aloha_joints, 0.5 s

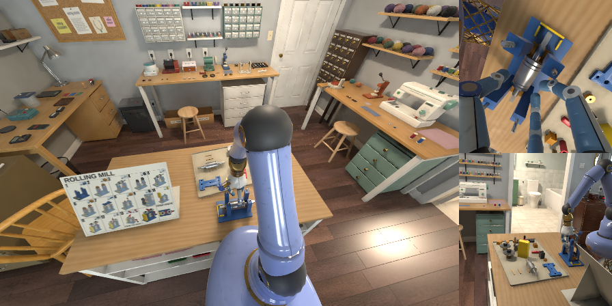R joints -12 25 -9 125 9 39 -3, 388 37 99, -16 2 -99, 99 1 -16, 42, tips 0 -56 146, 13 8 146, -14 8 147. Torso joints 578. Base. Camera 19 137 784, 69 -12 -72, -17 -98 0
[-0.217, 0.439, -0.150, 2.183, 0.150, 0.685, -0.053, 0.30, 0.000, -0.056, 0.146, 0.013, 0.008, 0.146, -0.014, 0.008, 0.147, 0.578, 0.000, 0.000, 0.000]

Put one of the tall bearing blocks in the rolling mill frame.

[-0.197, 0.605, -0.217, 1.789, 0.187, 0.809, -0.008, 0.30, 0.000, -0.056, 0.146, 0.014, 0.007, 0.147, -0.014, 0.008, 0.147, 0.578, 0.000, 0.000, 0.000]
